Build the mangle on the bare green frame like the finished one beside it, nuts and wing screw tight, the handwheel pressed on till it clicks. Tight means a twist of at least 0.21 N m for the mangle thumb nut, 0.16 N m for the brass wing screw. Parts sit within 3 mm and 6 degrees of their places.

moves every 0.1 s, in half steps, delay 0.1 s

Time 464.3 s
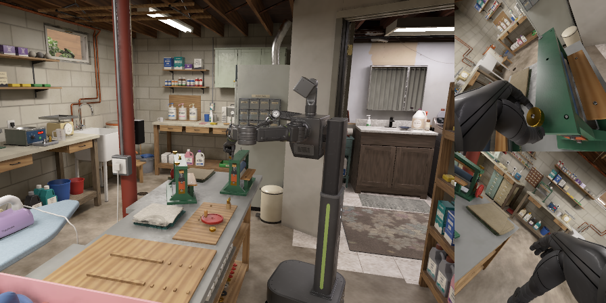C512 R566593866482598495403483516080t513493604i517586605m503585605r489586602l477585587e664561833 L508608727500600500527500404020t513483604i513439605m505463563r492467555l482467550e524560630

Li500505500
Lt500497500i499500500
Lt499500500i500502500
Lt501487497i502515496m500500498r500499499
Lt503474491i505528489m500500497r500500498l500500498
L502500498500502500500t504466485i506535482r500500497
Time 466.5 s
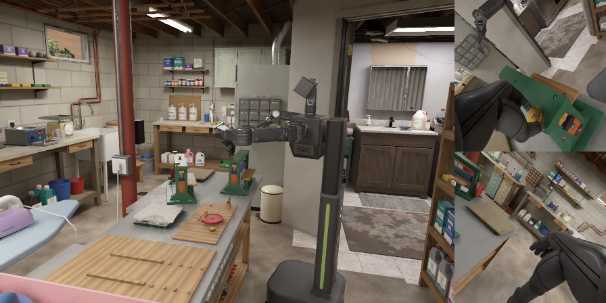C512 R566594866482598495403483517080t513493604i517586605m503585605r489586602l477585587e664562833 L507608727500600500444500417012t516477604i512444605m506462553r491465547l482465543e520563640

L504498496500522500500
L504498496500518500500
L504498496500516500500t497467484i507535481r500499500
L504500496500516500500
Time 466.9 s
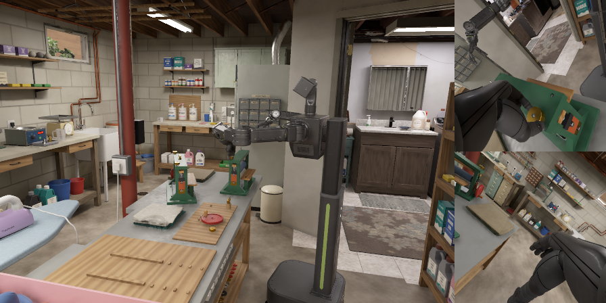C512 R566594866482598495403483516080t513493604i517586605m503585605r489586602l477585587e664562833 L507608727500600501434501424012t517477604i512444605m506462553r491465547l482465543e519564643

L504500496498516500500
L502498496498516500500e494496519
L502498496498518502500
L504498496500518502500t496467484e494488517
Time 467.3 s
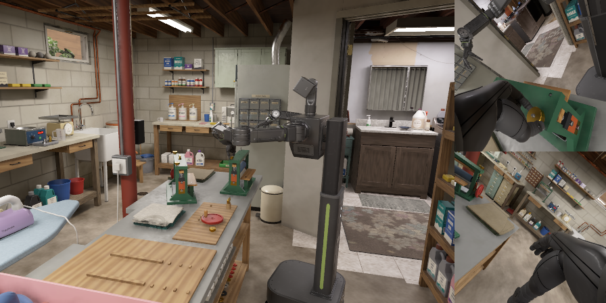C512 R566593866482598495403483516080t513493604i517586605m503585605r489586602l477585587e664562833 L507608727501600500428501430012t517477604i512444605m506462553r491464547l482465543e518564645

L504500496500518500500
L502498496500516500500
L502500496500516500500t495467484e494490517
L502500496500516500500
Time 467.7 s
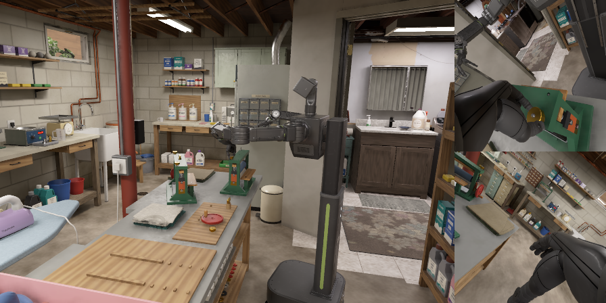C512 R566594866482598495403483516080t513493604i517586605m503585605r489586602l477585587e664562833 L508608727500600501423501436012t517477604i512444605m506462553r491464547l482465543e518563647

L502498496498516502500
L502498496498518502500
L502498496500518500500t494467484e494494517
L502498496500518500500
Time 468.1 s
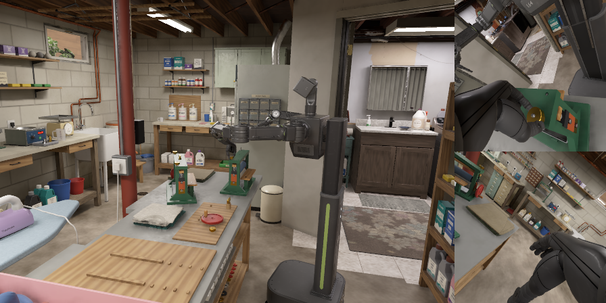C512 R566593866482598495403483516080t513493604i517586605m503585605r489586602l477585587e664562833 L508608727500600500418500443012t517477604i512444605m506462553r491464547l482465543e517561649

Re496500502 L504500496500516500500e496484518
L502498496500498500500e498500504
Le500504498
Lt493467484i507536480
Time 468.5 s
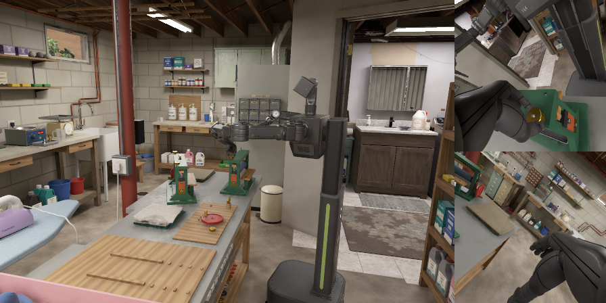C512 R566593866482598495403483516080t513493604i517586605m503585605r489586602l477585587e664561833 L508608727501600500415501447012t516477604i512444605m506462553r491464547l482465543e517560650

hold
hold
L502500496500492500500t497475490i505529487
Re498500502 L502500496500484502500t497491498i502510498e503486490
